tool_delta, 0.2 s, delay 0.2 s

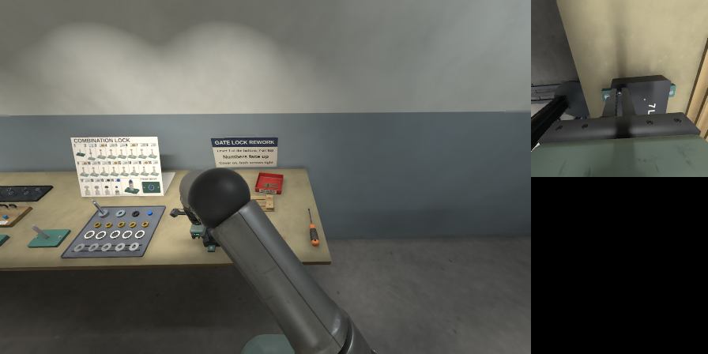R -238 701 445, 0 100 0, -2 0 100, 8. Camera 751, 0 65 76, 100 0 0

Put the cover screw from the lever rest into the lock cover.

R500501500499500500514
